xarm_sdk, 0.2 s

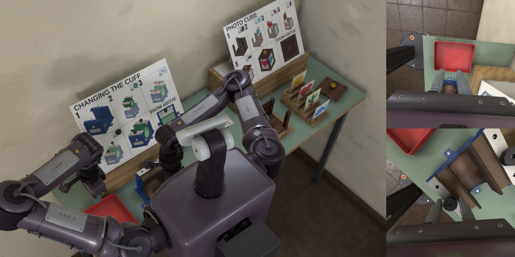R 353 -84 143, 0 -1 -100, 84 -55 1, 36. L 398 191 285, 0 0 -100, 100 5 0, 26. Base. Camera -400 411 1572, 50 -39 -77, -59 -80 2
right.set_servo_cartesian([352.9, -84.1, 143.3, 179.5, 0.3, 57.0])
right.set_gripper_position(276)
left.set_servo_cartesian([397.8, 191.4, 285.1, 179.9, -0.1, 92.8])
left.set_gripper_position(200)
base.move(0.0, 0.0, 0.0)

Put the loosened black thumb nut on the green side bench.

right.set_servo_cartesian([353.1, -84.1, 143.2, 179.6, 0.3, 56.6])
right.set_gripper_position(168)
left.set_servo_cartesian([397.6, 191.2, 285.0, 179.9, -0.1, 92.8])
base.move(0.1, 0.0, 0.0)
